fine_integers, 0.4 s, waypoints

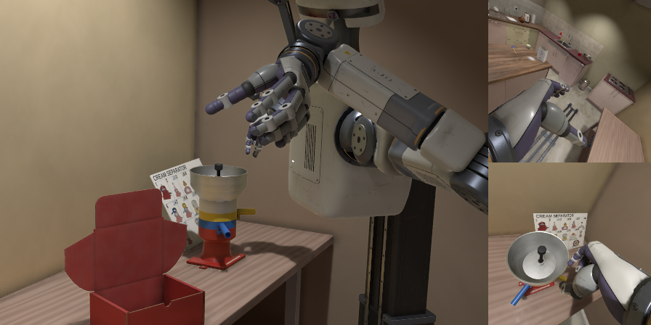R 13 -705 364, 28 3 -96, 9 -100 0, 24, tips 15 20 124, 15 74 125, 6 43 74, -10 40 65, -21 39 59. L 447 512 626, 87 16 -46, 18 -98 1, 96, tips 15 12 123, 21 -106 124, 4 -106 125, -13 -107 122, -28 -104 102. Base. Camera 706 1358 723, -30 -94 -18, -95 30 3
1311,-70518,36438,-30921,-1375,-4391,2390,1462,1962,12400,1501,7371,12516,604,4333,7407,-987,4035,6544,-2104,3928,5939,44720,51205,62598,-26037,-2541,-15817,9600,1500,1198,12308,2112,-10565,12424,398,-10619,12530,-1257,-10691,12154,-2816,-10437,10222,0,0,0

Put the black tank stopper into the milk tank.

-4235,-67966,36158,-30205,-1664,-7089,2388,1461,1934,12400,1492,7382,12492,586,4343,7422,-993,4016,6543,-2141,3930,5878,44777,51223,62529,-26037,-2547,-15807,9600,1499,1195,12310,2112,-10563,12425,398,-10617,12531,-1257,-10692,12153,-2816,-10435,10223,-58,-47,-1
